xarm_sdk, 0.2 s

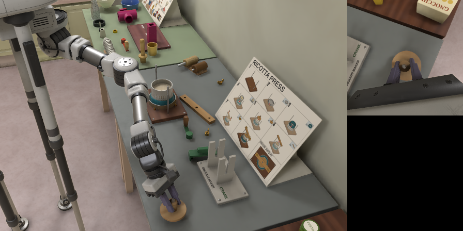R 315 -773 60, 18 -47 -87, -93 -36 1, 25. Base. Camera -62 -1362 989, 42 65 -63, 85 -53 0
arm.set_servo_cartesian([314.6, -773.1, 59.6, 179.6, -29.9, -68.6])
arm.set_gripper_position(193)
base.move(0.0, 0.0, 0.0)

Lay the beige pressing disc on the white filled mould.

arm.set_servo_cartesian([333.5, -737.9, 95.1, 179.6, -29.8, -67.8])
arm.set_gripper_position(148)
base.move(-0.1, -0.1, 0.0)
